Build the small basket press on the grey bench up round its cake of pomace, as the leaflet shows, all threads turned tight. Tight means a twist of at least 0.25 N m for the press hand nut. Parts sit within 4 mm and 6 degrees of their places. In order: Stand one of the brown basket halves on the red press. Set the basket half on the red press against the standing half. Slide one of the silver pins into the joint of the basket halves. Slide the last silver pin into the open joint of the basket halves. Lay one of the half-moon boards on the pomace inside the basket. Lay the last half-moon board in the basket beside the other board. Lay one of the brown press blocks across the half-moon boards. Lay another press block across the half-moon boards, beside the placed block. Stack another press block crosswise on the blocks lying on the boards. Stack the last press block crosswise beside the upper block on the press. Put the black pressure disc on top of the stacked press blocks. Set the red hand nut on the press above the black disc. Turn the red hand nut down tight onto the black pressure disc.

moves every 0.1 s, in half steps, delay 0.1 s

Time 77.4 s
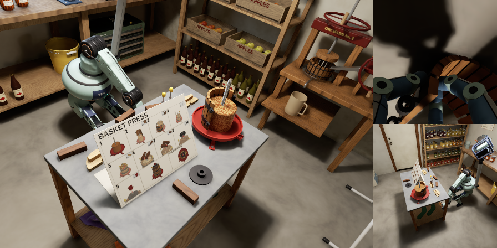C540 R466886558508586450569459441005t500481646i505504646m496504646e446746593

R498502500i465478462
hold
hold
B493500500
B480500500
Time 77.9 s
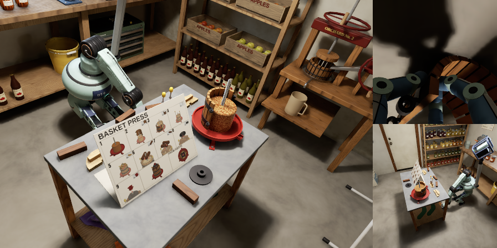C540 R465886558508586449569458441005t500481646i505505646m495504646e446746594

B466500500
B454500500
B446500500
B445500500
B449500500
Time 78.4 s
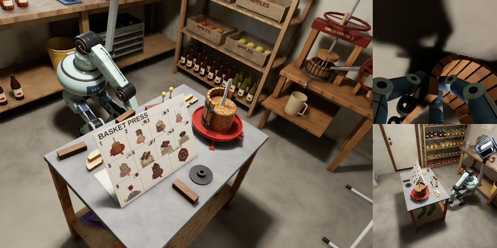C540 R451886571509586449569458441005t500481646i505505646m496504646e431747606

B458500500
Rt500532479 B469500500
B486500500
hold
hold
